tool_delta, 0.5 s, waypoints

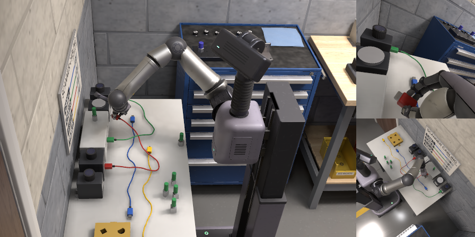R -198 1200 1440, -34 94 10, 51 9 86, 14, tips 12 25 104, 20 52 105, 6 53 105, -8 35 48. Base. Camera 1311, 3 64 77, 100 -5 0

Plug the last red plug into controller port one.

R404423515507497451486t504528487i497486494m498484492r500501499 B500500500
